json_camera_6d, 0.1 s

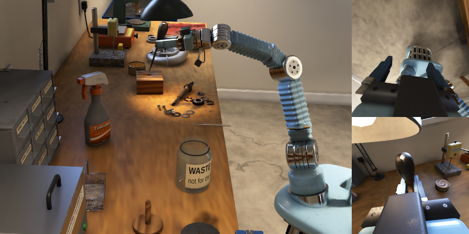R -57 -271 1641, -98 7 16, 11 -46 88, 21. L 532 169 1179, -4 89 46, -69 -35 63, 94. Camera 1603, 4 -89 -46
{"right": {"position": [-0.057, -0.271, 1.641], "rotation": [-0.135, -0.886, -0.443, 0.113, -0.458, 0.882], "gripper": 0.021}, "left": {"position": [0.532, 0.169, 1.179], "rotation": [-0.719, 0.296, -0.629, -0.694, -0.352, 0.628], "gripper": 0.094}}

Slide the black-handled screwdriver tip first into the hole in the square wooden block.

{"right": {"position": [-0.058, -0.270, 1.642], "rotation": [-0.138, -0.890, -0.436, 0.113, -0.451, 0.885], "gripper": 0.015}, "left": {"position": [0.532, 0.169, 1.179], "rotation": [-0.719, 0.295, -0.629, -0.694, -0.353, 0.628], "gripper": 0.094}}
